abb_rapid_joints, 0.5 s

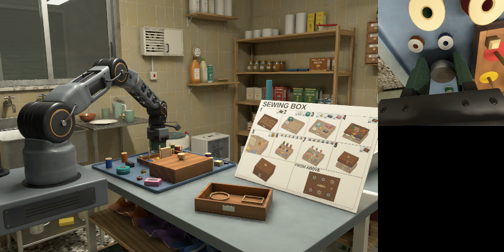R joints -23 58 66 0 56 23, 596 228 29, 0 -1 -100, 0 -100 1, 39. Torso joints 540. Base. Camera -229 -947 381, 64 75 -17, 76 -65 -2
MoveAbsJ [-23.1,58.5,65.9,-0.3,56.0,23.4], vmax, fine, tool0;
g_MoveTo 38.7;
Set_torso [540.2];
Set_base [0.0,0.0,0.0];

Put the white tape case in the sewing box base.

MoveAbsJ [-18.3,43.2,79.8,-0.4,57.1,20.9], vmax, fine, tool0;
g_MoveTo 36.1;
Set_base [0.2,0.0,0.0];
